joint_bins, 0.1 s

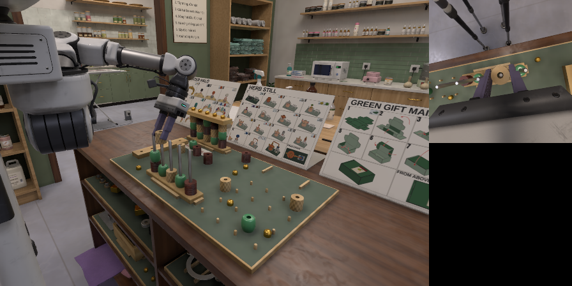R joints -77 112 88 123 49 101 134, 515 87 177, -50 -1 -87, -1 100 0, 34. Torso joints 605. Base. Camera 137 -560 431, 64 68 -36, 73 -69 1

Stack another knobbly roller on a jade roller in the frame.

130 125 137 130 135 122 128 51 128 128 128 128
